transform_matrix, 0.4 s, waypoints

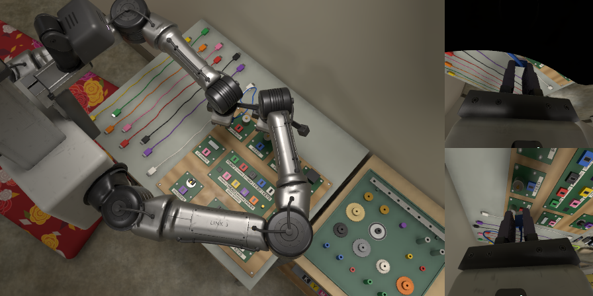R 481 -306 159, 9 7 -99, -91 -41 -11, 17. L 414 -204 160, 10 3 -99, -89 -44 -11, 17. Base. Camera 51 -512 1185, 26 23 -94, 68 -73 1
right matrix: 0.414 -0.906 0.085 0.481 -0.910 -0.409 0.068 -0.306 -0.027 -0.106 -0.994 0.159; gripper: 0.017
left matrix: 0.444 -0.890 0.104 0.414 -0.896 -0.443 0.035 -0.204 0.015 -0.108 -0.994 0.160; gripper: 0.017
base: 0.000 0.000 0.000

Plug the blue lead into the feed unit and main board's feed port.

right matrix: 0.202 -0.978 0.061 0.425 -0.919 -0.167 0.358 -0.362 -0.340 -0.128 -0.932 0.177; gripper: 0.000
left matrix: 0.119 -0.975 0.185 0.471 -0.934 -0.173 -0.311 -0.237 0.336 -0.136 -0.932 0.176; gripper: 0.000
